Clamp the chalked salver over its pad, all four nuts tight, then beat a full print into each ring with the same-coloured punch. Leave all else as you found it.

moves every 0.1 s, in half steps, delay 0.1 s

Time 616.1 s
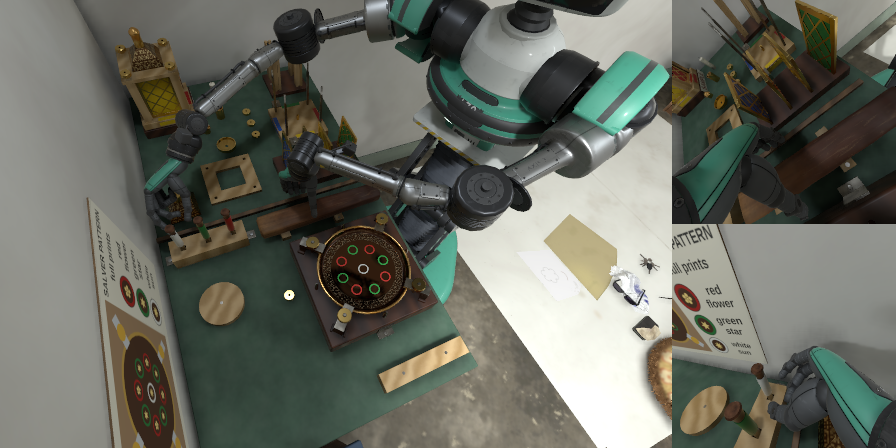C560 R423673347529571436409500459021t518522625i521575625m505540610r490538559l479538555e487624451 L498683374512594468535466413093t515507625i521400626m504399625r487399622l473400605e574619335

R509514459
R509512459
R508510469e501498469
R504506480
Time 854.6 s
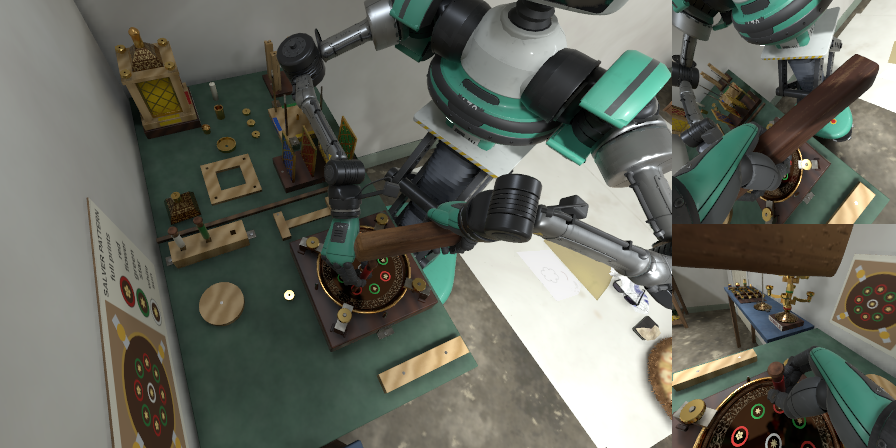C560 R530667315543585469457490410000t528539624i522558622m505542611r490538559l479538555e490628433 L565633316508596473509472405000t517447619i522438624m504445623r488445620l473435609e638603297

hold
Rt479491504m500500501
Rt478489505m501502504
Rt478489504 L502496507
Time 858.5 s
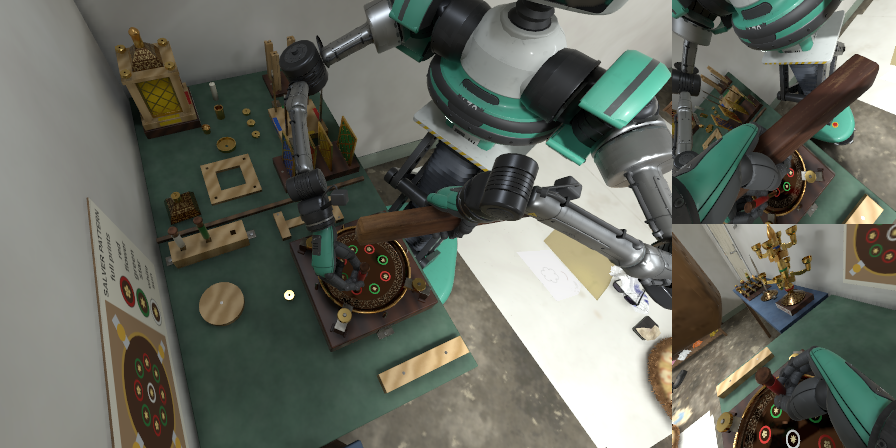C560 R528666314579558480460522411000t512535625i522557622m504541609r490538559l479538555e492630431 L565633324508596473509472404000t517447619i522438624m504445623r488445620l473435609e638604297

R500502500
R500502500
R500504500
hold
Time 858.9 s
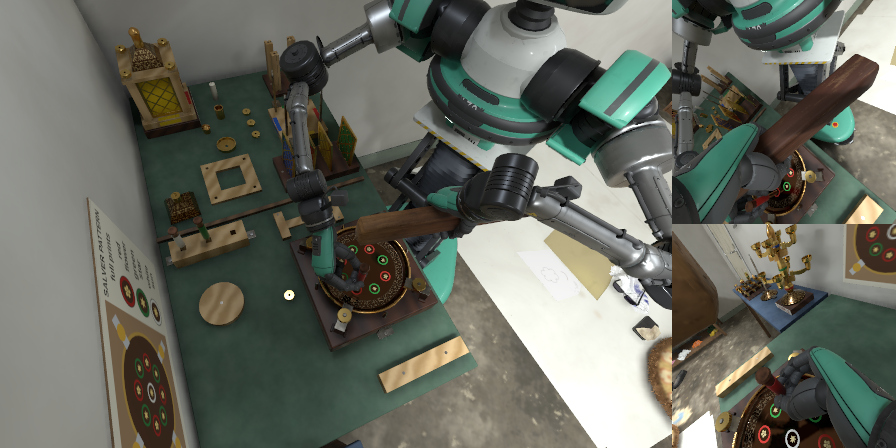C560 R528666314579558480460522411000t512535625i522557622m504541609r490538559l479538555e492631431 L565633324508596473509472404000t517447619i522438624m504445623r488445620l473435609e638604297

R501504503
hold
R502504501
R500502500
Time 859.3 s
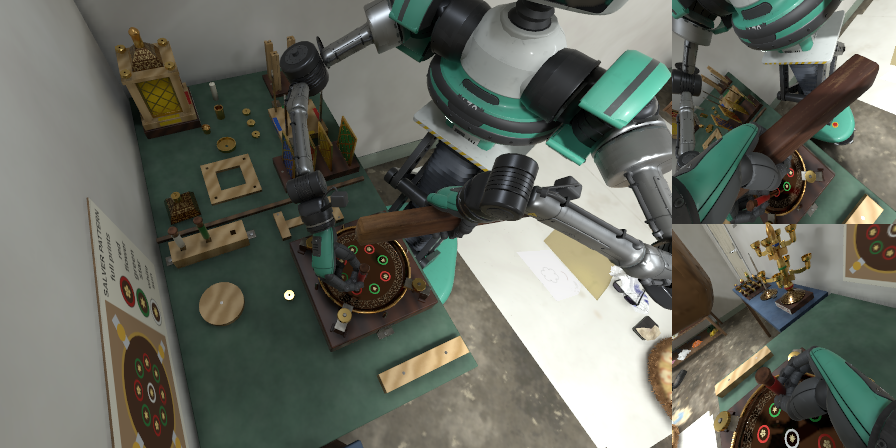C560 R528667314579558480460522411000t512535625i522557622m504541609r490538559l479538555e492631431 L565633324508596473509472404000t517447619i522438624m504445623r488445620l473435609e638604297

hold
hold
Lt503485492l502502500
hold
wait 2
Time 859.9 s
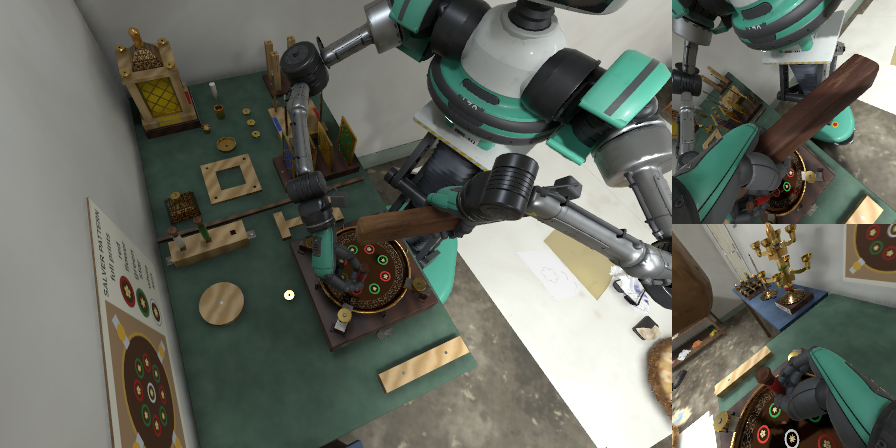C560 R528667314579558479460522411000t512535625i522557622m504541609r490538559l479538555e493631431 L566633324508596473509472404000t518447619i522438624m504445623r488445620l473435609e638604297

hold
R500498500
R500494500
R499494502
R499492502499500504500
hold
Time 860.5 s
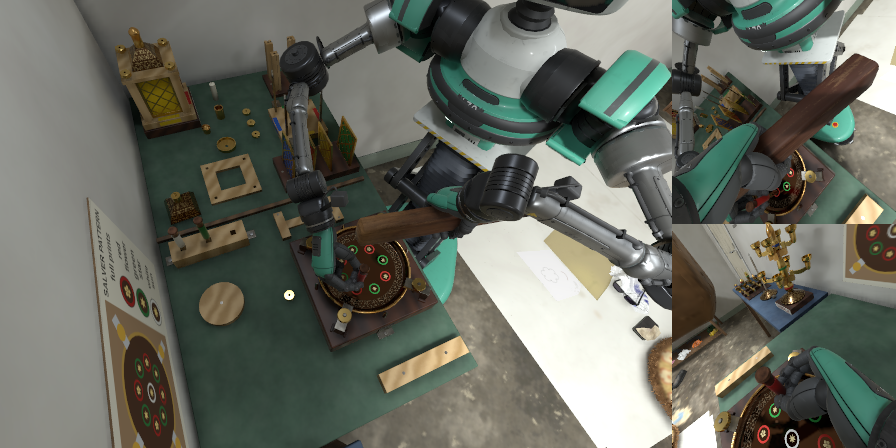C560 R528667314578559480460522411000t512535625i522557622m504541609r490538559l479538555e492631431 L565633324508596473509472404000t518447619i522438624m504445623r488445620l474435609e638604297

hold
hold
R500500500
R500502500
R499502502
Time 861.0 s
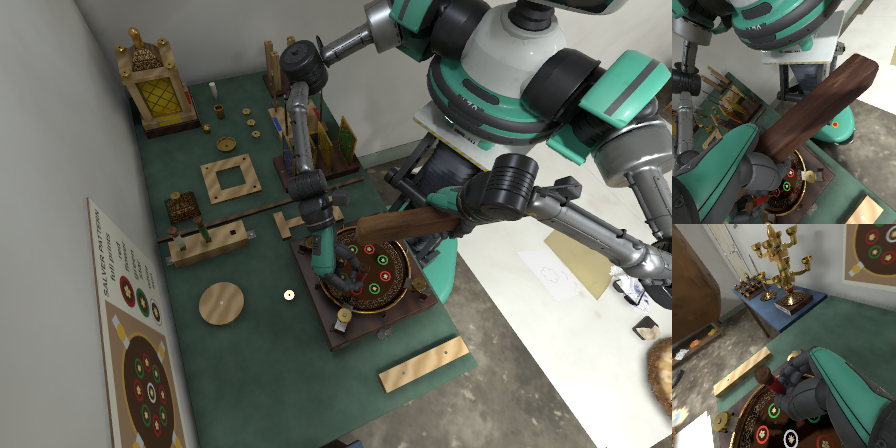C560 R528667314578560479460521411000t512535625i522557622m504541609r490538559l479538555e492631431 L565633324508596473509472404000t518447619i522438624m504445623r488445620l474435609e638604297

R499502502
R499502502
R502504501
hold
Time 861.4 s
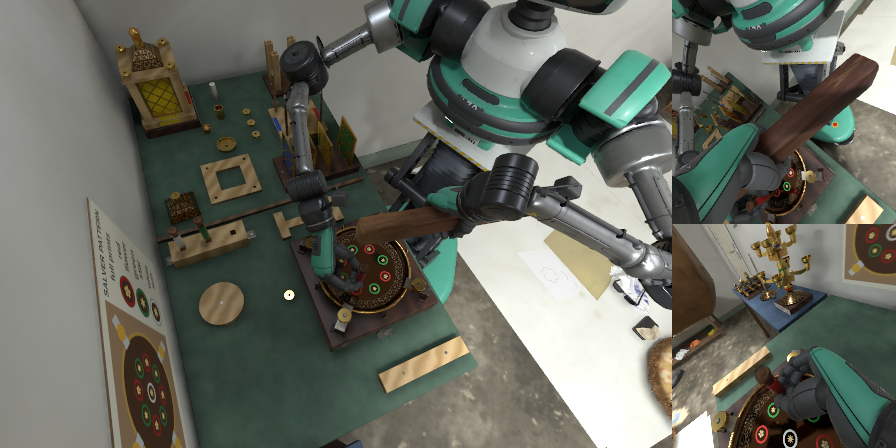C560 R528667314578560479460521411000t512535625i522557622m504541609r490538559l479538555e492631431 L565633324508596473509472404000t518447619i522438624m504445623r488445620l474435609e638604297

hold
hold
R500504500
hold
hold
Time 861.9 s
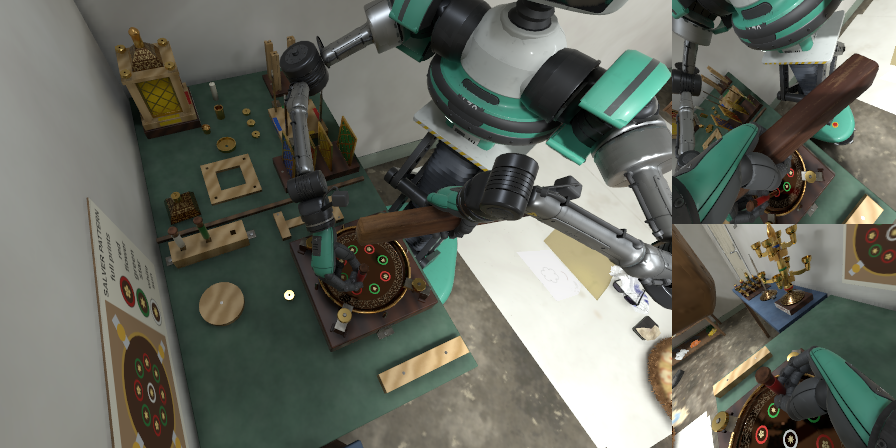C560 R528667314578559479460521411000t512535625i522557622m504541609r490538559l479538555e492631431 L565633324508596473509472404000t518447619i522438624m504445623r488445620l474435609e638604297

hold
R501498503502500501500
R501494503
R499492502504500501500
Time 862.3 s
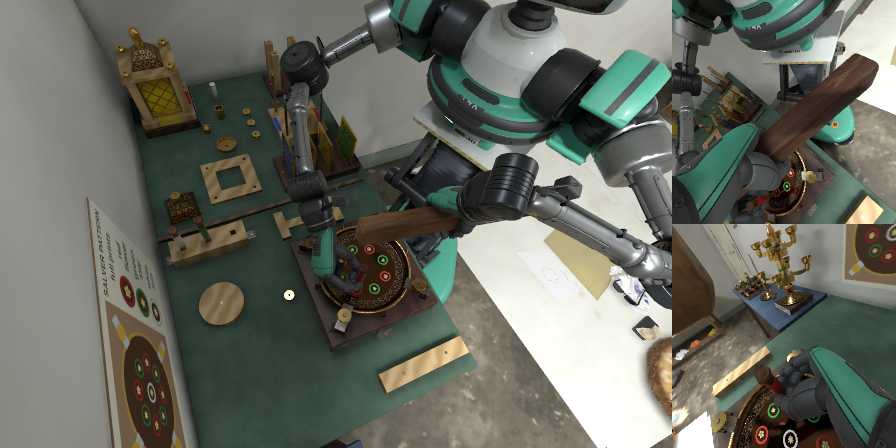C560 R528667314578560479460522411000t512535625i522557622m504541609r490538559l479538555e492631431 L566633324508596473509472404000t518447619i522438624m504445623r488445620l474435609e638604297

R499494504503500503500
hold
hold
hold
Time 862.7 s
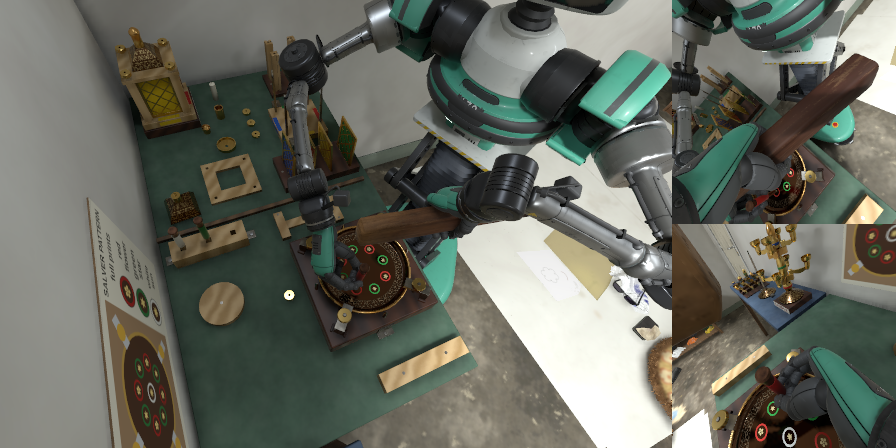C560 R528667314577561481459523411000t512535625i522557622m504541609r490538559l479538555e492630431 L565633324508596473509472404000t518447619i522438624m504445623r488445620l474435609e638604297

R500496500
R501496498
hold
hold
R502500501
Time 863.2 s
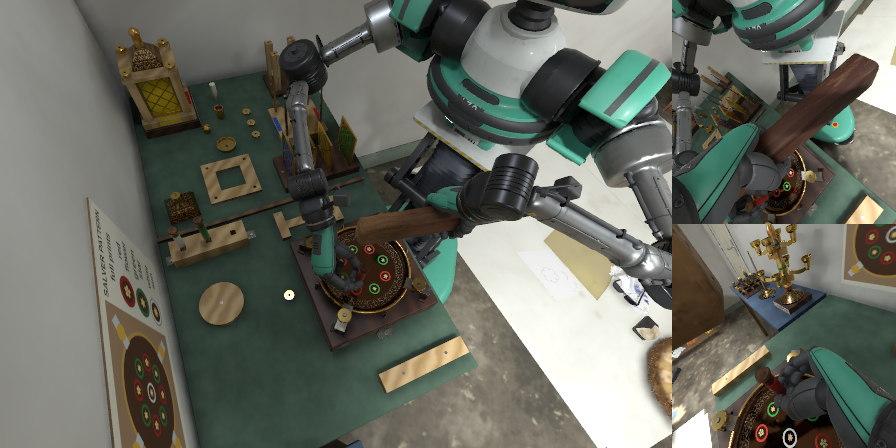C560 R528666314577561481459523411000t512535625i522557622m504541609r490538559l479538555e492630431 L565633324508596473509472404000t518447619i522438624m504445623r488445620l474435609e638604297

R502502501
R499504502
R499504502
hold
R502502501
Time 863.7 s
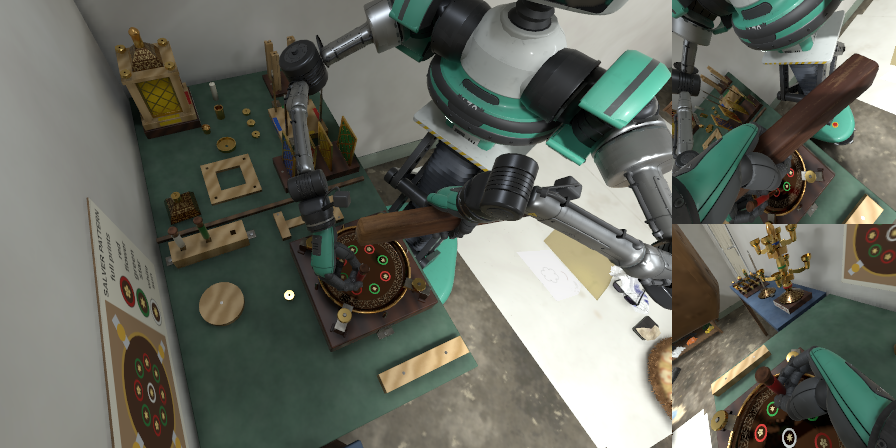C560 R528667314577561481459523411000t512535625i522557622m504541609r490538559l479538555e492630431 L565633324508596473509472404000t518447619i522438624m504445623r488445620l474435609e638604297

hold
hold
hold
R500502500
hold
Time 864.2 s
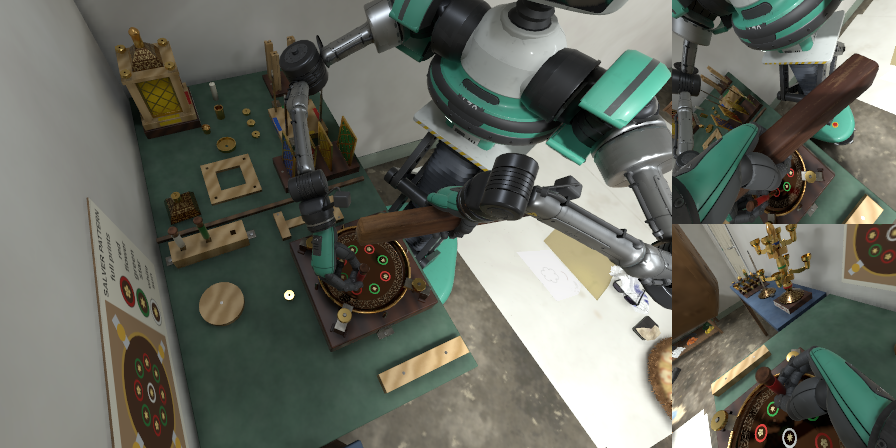C560 R528667314577561480459522411000t512535625i522557622m504541609r490538559l479538555e492630431 L566633324508596473509472404000t518447619i522438624m504445623r488445620l474435609e638604297

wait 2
Ll500502499
hold
R499498502
R499494502
R499494504
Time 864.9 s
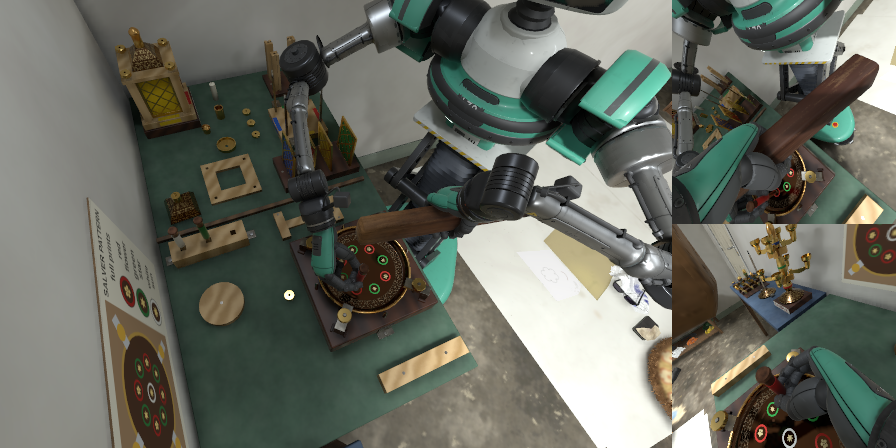C560 R528667314577561481459523411000t512535625i522557622m504541609r490538559l479538555e492630431 L566633324508596473509472404000t518447619i522438624m504445623r488445620l473435609e638604297

R499494504
hold
hold
hold
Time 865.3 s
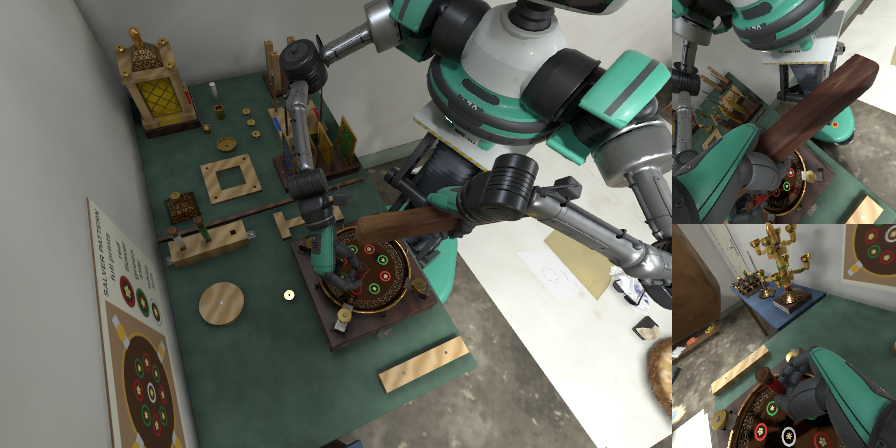C560 R528667315577561481459523411000t512535625i522557622m504541609r490538559l479538555e492630431 L565633324508596473509472404000t518447619i522438624m504445623r488445620l473435609e638604297

hold
R499500502
R499502502
hold
R502502501
R502502501
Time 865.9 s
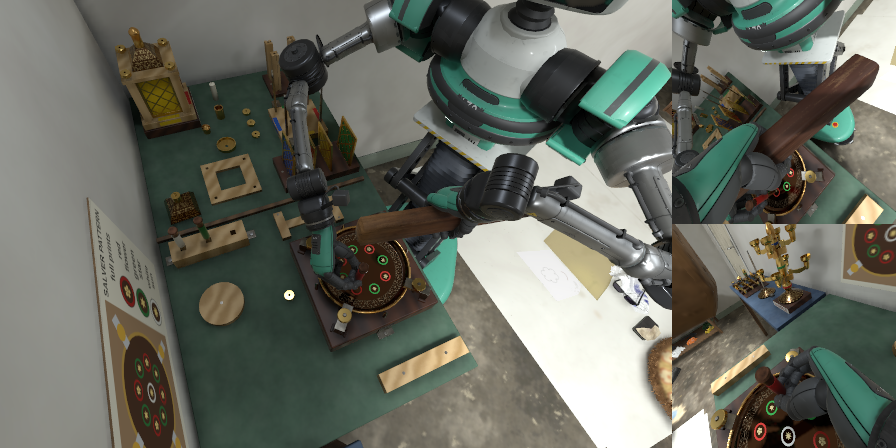C560 R527667315577561481459523411000t512535625i522557622m504541609r490538559l479538555e492630431 L565633324508596473509472404000t518447619i522438624m504445623r488445620l473435609e638604297

R502504501
hold
R499504502
R499504502502500501500
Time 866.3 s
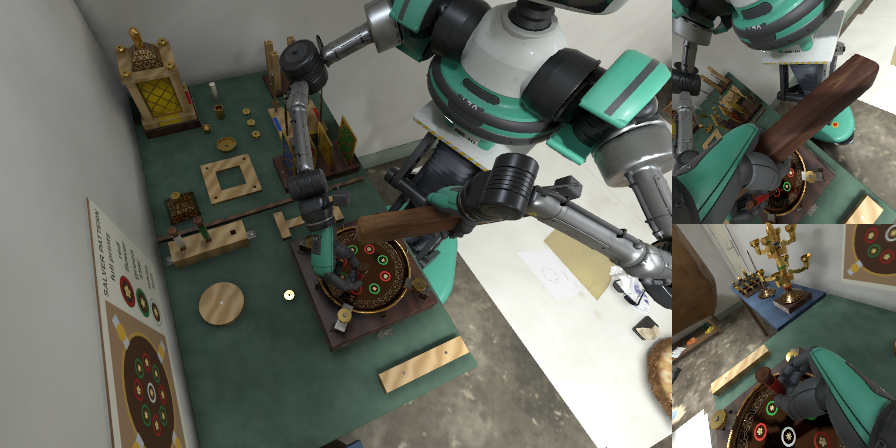C560 R528667315577561480459522411000t512535625i522557622m504541609r490538559l479538555e492630431 L566633324508596473509472404000t518447619i522438624m504445623r488445620l473435609e638604297

hold
hold
R497498503 L500496500500502500500
R492490506500502500500 L500496500500504500500
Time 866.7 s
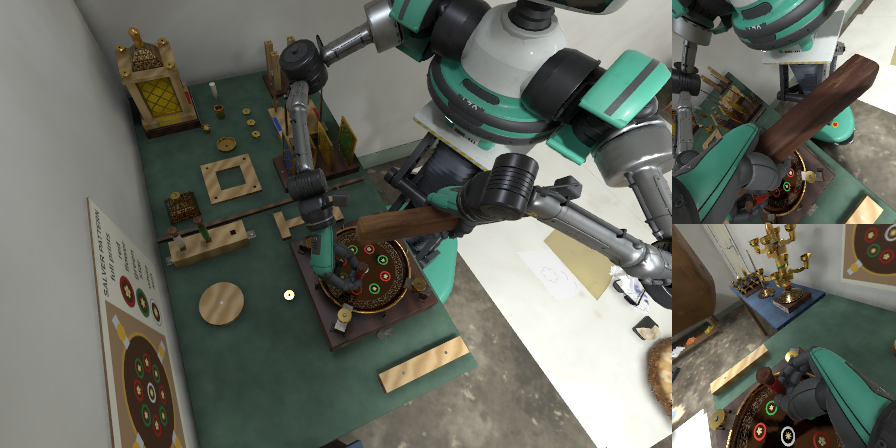C560 R527667315577561481459523412000t512535625i522557622m504541609r490538559l479538555e492630431 L566633324508596473509472404000t518447619i522438624m504445623r488445620l473435609e638604297

R482476511500506500500 L500494500
R472462516500510500500 L500494500501504503500
R462452520499512502500 L500492500501508503500
R457450522499514502500 L498494499500510500500
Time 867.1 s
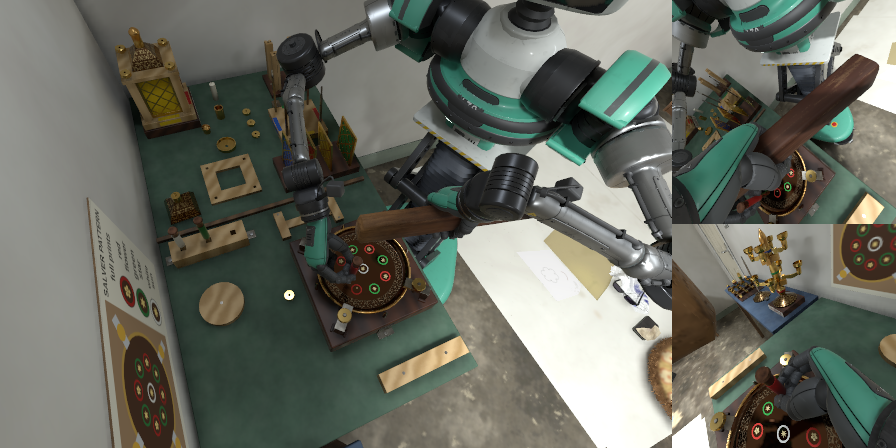C560 R523662317575562477455523414000t512535625i522557622m504541609r490538559l479538555e490628434 L565633324507596473506472404000t518447619i522438624m504445623r488445620l473435609e637604297

R450456526500516500500 L496492499500512500500
R442466530500518500500 L496492499500512500500
R437480533500518500500 L499492497499514502500
R439490535500518500500 L499492497499516502500
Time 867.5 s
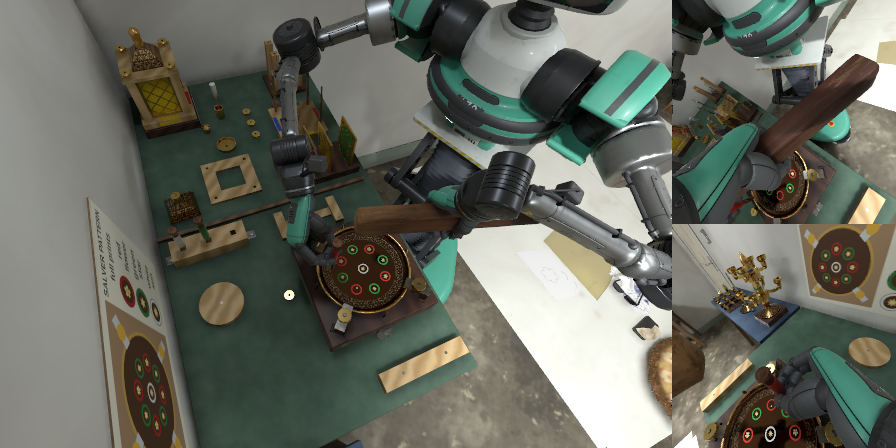C560 R512654322572562468445522420000t512535625i522557622m504541609r490538559l479538555e488624442 L565632323505596472498472404000t518447619i522438624m504445623r488445620l473435609e636603297

R437496534500520500500 L499492497499516502500
R437498534497520501500e494484544 L497492497500516500500
R435500534497520501500 L497492497500516500500e492488499
R437500534500520500500 L497490497500516500500e496482499
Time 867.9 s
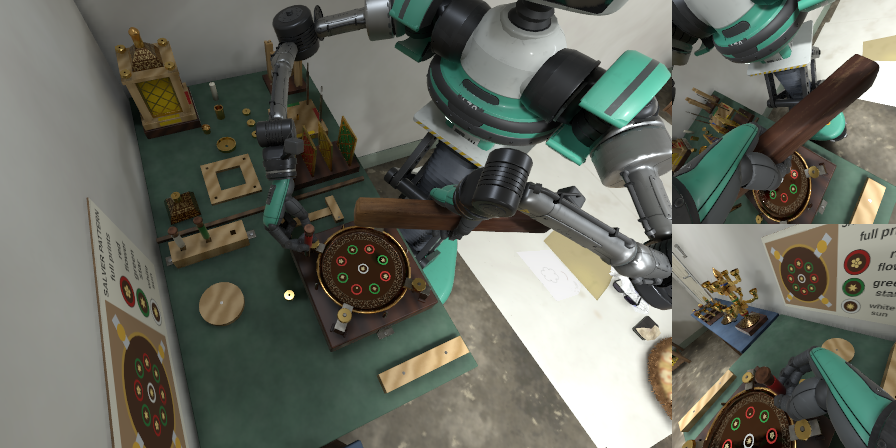C560 R499654328566562458434521428000t512535625i522557622m504541609r490538559l479538555e486622451 L564631322501596471488472405000t518447619i522438624m504445623r488445620l473435609e634603297

R437496534500520500500 L499490497499514502500e498480499
R437498534500522500500 L499492497500514500500e494484500
R437498534499522502500 L499492497500514500500e494488500
R437500534499520502500 L499490497500514500500e496486501
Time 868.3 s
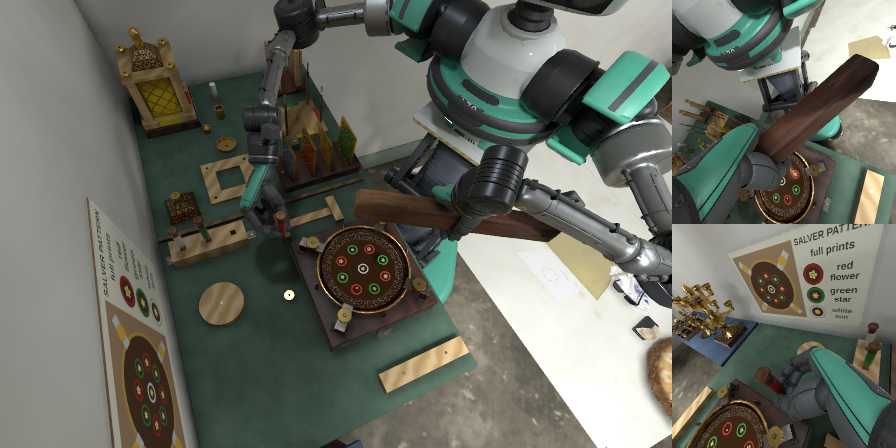C560 R485653334559561448424521439000t512535625i522557622m504541609r490538559l479538555e486619459 L563630321498596471477471407000t518447619i522438624m504445623r488445620l473435609e633600297

R437502534500520500500 L499494497499514502500e500486500
R437498534500520500500 L499492497499512502500
R437500534501520503500 L500494500502508501500e500486500
R437502533499522502500 L500494500502504501500e502482501
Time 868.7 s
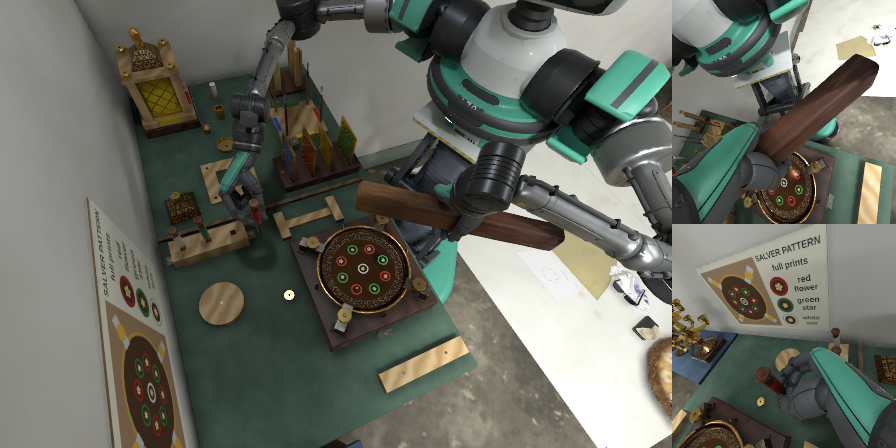C560 R471654341551562440416521450000t512535625i522557622m504541609r490538559l479538555e487617465 L563629320495596471469471409000t518447619i522438624m504445623r488445620l473435609e632598297

R440514531499520502500 L500494500500504500500e502484501
R444526531500518500500 L500494500500504500500e502488501
R452540527500516500500 Le502490501
R459552523500514500500
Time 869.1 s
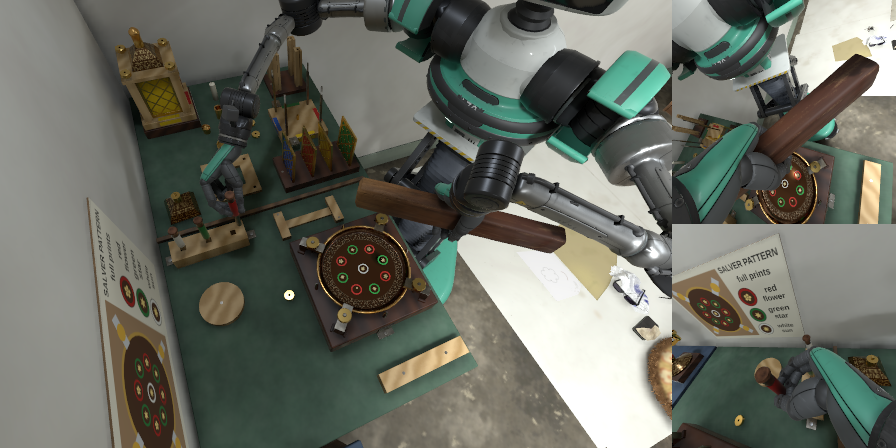C560 R459658347542562434410521462000t512535625i522557622m504541609r490538559l479538555e488616469 L563629320494596471467471410000t518447619i522438624m504445623r488445620l473435609e632595297

R471554518499510502500
R479550512500508500500
R489534507
R497522503500502500500
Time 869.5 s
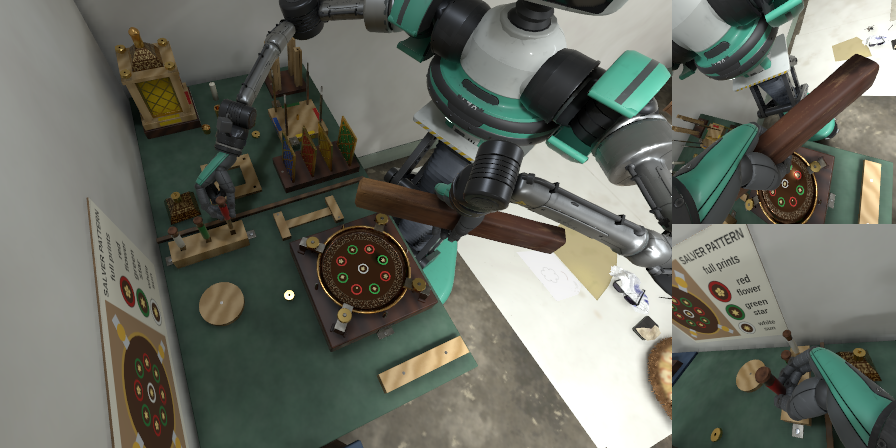C560 R453667349538562431408520467000t512535625i522557622m504541609r490538559l479538555e489619469 L562629320494596471467471410000t518447619i522438624m504445623r488445620l473435609e632594297

R499510502 Lt503485492l501501500
hold
hold
hold
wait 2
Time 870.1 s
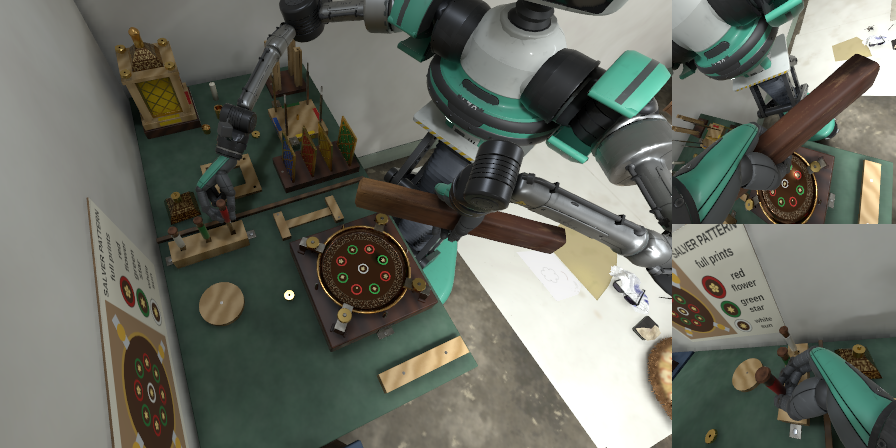C560 R452670350537562431407520468000t512535625i522557622m504541609r490538559l479538555e489620469 L562629320494596471467471410000t518447619i522438624m504445623r488445620l473435609e632594297

hold
L504498501
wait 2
L499496502
hold
R502500501496500499500
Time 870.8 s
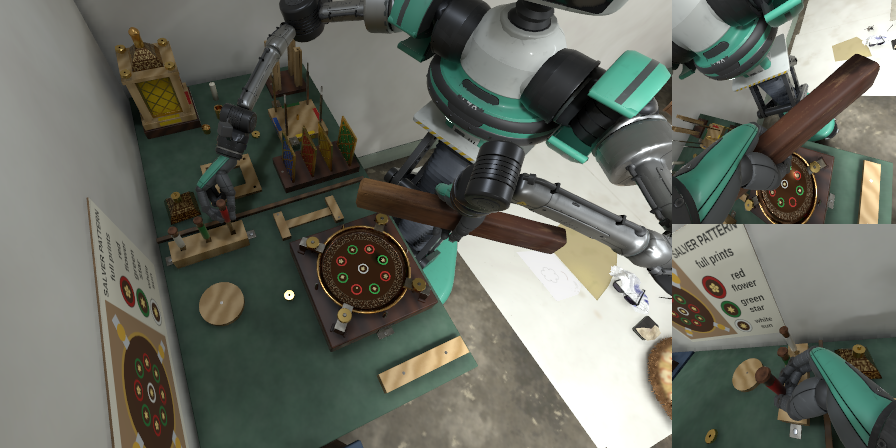C560 R452670350537562431407520468000t512535625i522557622m504541609r490538559l479538555e489620469 L563629320494596471467471410000t518447619i522438624m504445623r488445620l473435609e632594297

R502504501493500496500
R500506500493500496500
R500506500
R500506500
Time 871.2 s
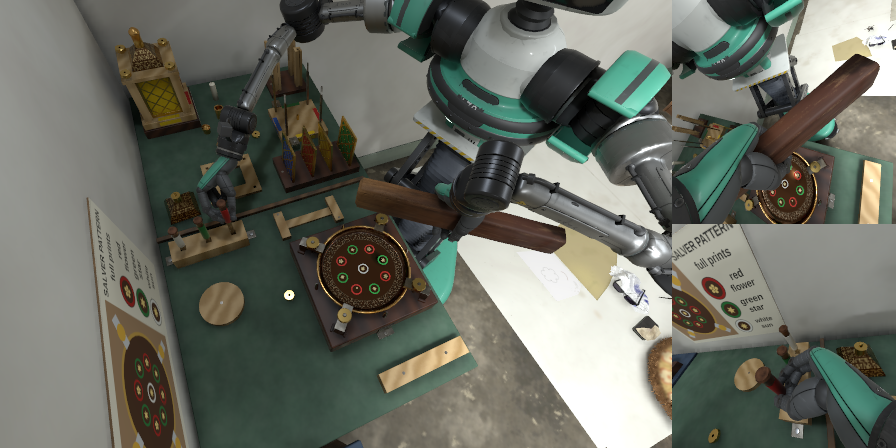C560 R452671349539559429408521467000t512535625i522557622m504541609r490538559l479538555e489621469 L563629320494596471467471410000t518447619i522438624m504445623r488445620l473435609e632594297

R502506501
R502504501
R501504503
R499504502
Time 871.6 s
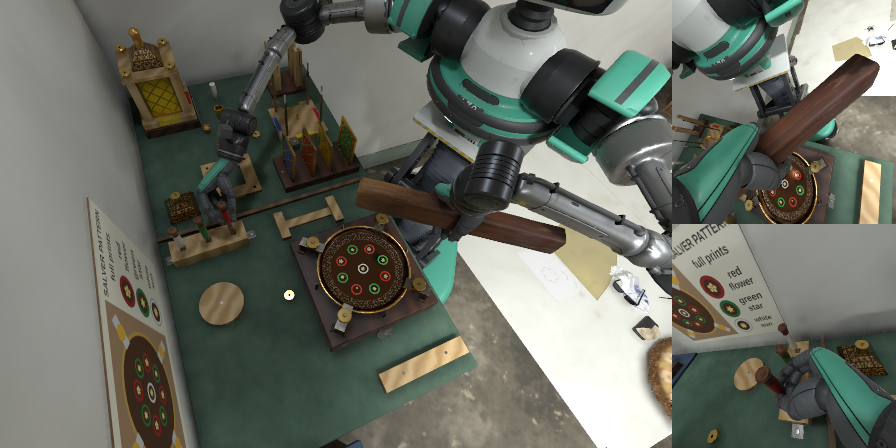C560 R452673349539558428408521467000t512535625i522557622m504541609r490538559l479538555e489621469 L563629320494596471467471410000t518447619i522438624m504445623r488445620l473435609e632594297

R500506500
R500506500
R502510501
R501510503
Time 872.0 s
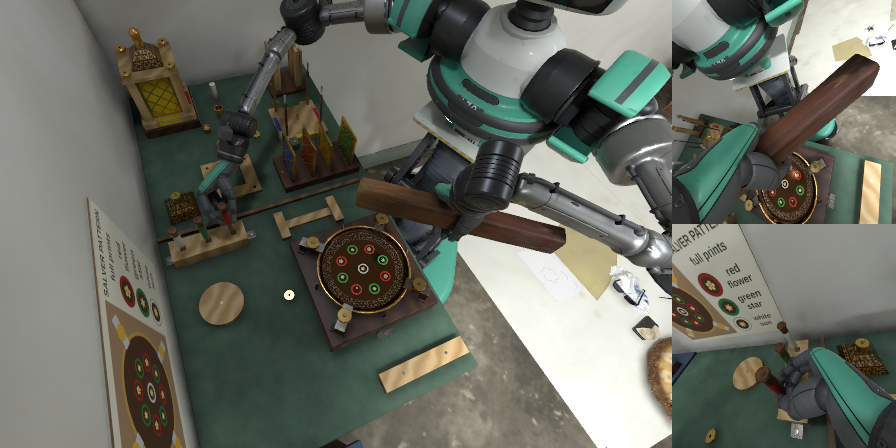C560 R452674349539558429408521467000t512535625i522557622m504541609r490538559l479538555e489622468 L563629320494596471467471410000t518447619i522438624m504445623r488445620l473435609e632594297

R501510503
R499510502
R500510500
R500510500
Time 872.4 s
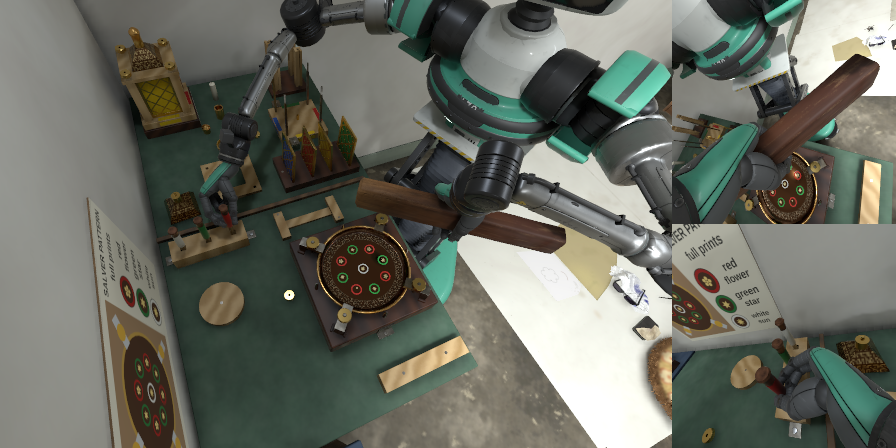C560 R452677350539558428408521467000t512535625i522557622m504541609r490538559l479538555e490623468 L563629320494596471467471410000t518447619i522438624m504445623r488445620l473435609e632594297

R500510500
R502512501
R502510501
R499508502
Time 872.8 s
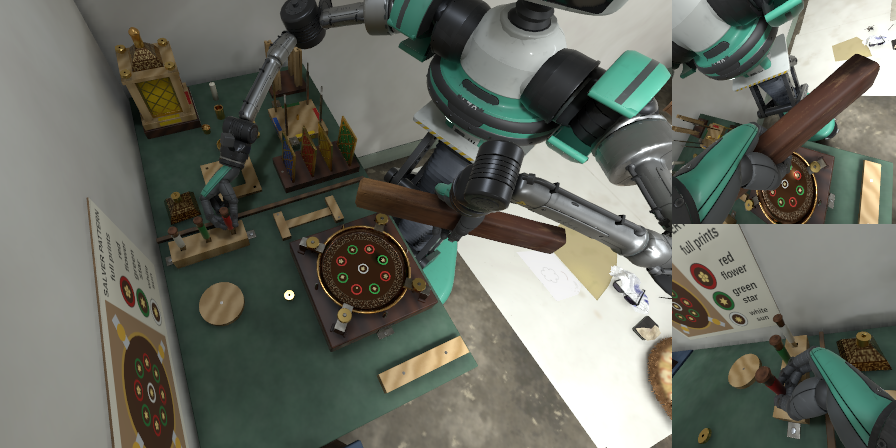C560 R452679349539558428408521467000t512535625i522557622m504541609r490538559l479538555e490624467 L563629320494596471467471410000t518447619i522438624m504445623r488445620l473435609e632594297

R499504502
hold
hold
Rt499501499i499495497m500499500
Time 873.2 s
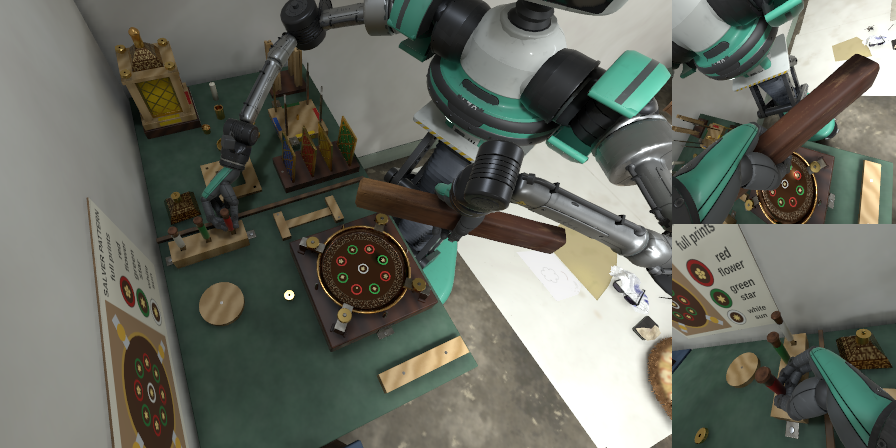C560 R452680349539558428408521467000t512535625i522557622m504541609r490538559l479538555e490624467 L563629320494596471467471410000t518447619i522438624m504445623r488445620l473435609e632594297

Rt499487500i499506500m500498501
Rt501489499i498506499m500497501
Rt500488499i498506499
R500500500t500492499i499508501m501500500
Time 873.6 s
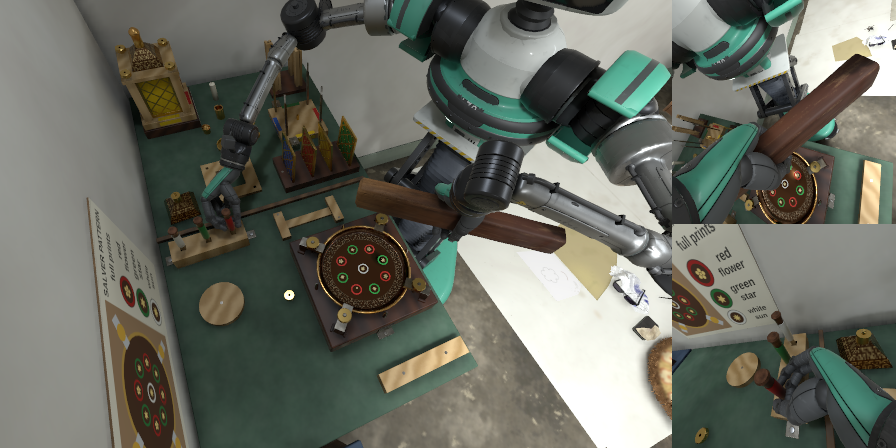C560 R452680349539558428408521467008t512527625i521561621m504539610r490538559l479538555e490624467 L563629320494596471467471410000t518447619i522438624m504445623r488445620l473435609e632594297

Rt499497500i501511503
Ri502511502m500502499
Rt500502500i501508501
Ri500503501m500501500
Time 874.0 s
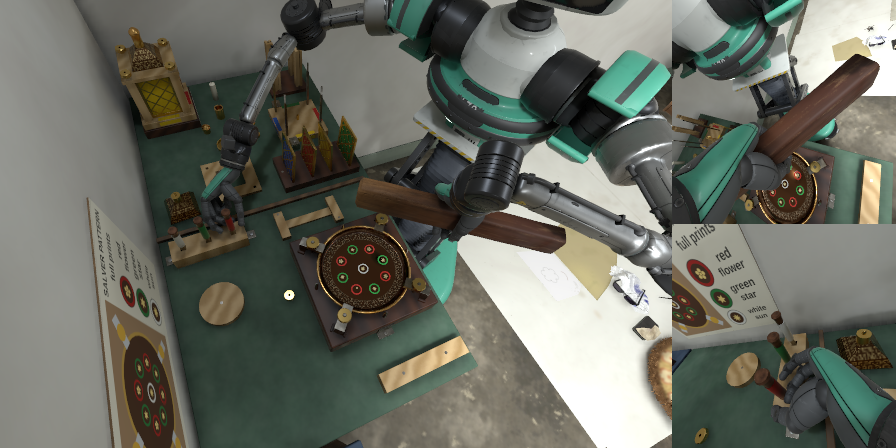C560 R452680349539558428408521467020t512520624i521572623m505539610r490538559l479538555e490624467 L563629320494596471467471410000t518447619i522438624m504445623r488445620l473435609e632594297

hold
Rt500501500i500499501
Ri500499501
R499498502i500500501
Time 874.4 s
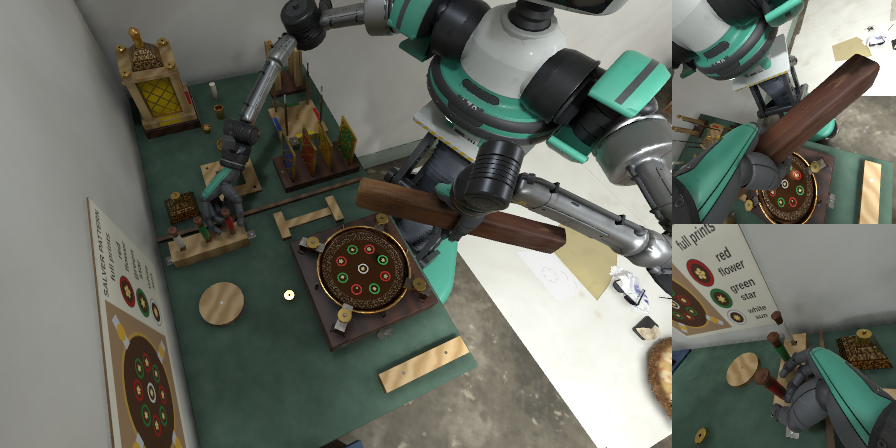C560 R452680349539558428408521467021t512522624i521575624m505540610r490538559l479538555e490624467 L563629320494596471467471410000t518447619i522438624m504445623r488445620l473435609e632594297

R494492511
R488484524
R484476531500494506500
R483472532502486513500
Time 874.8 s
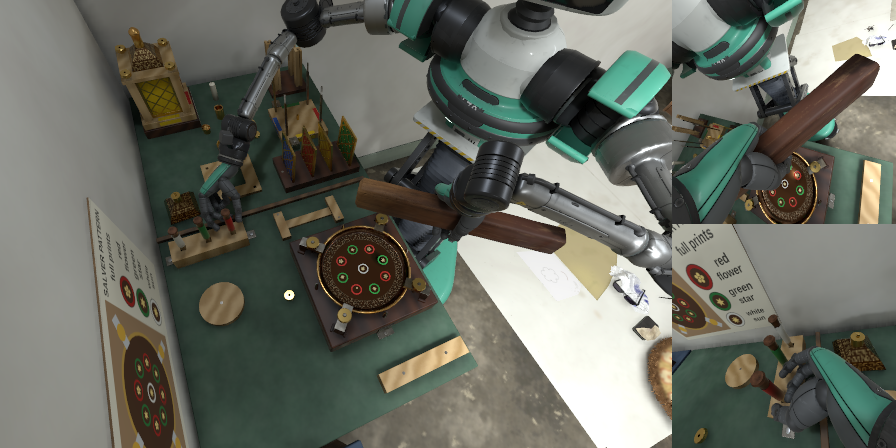C560 R451679352539558429408521467021t512522624i521575625m505540610r490538559l479538555e490623468 L563629320494596471467471410000t518447619i522438624m504445623r488445620l473435609e632594297

R490476520505478518500
R496482507505474523500
R501486498503474524500
R501488496503476524500
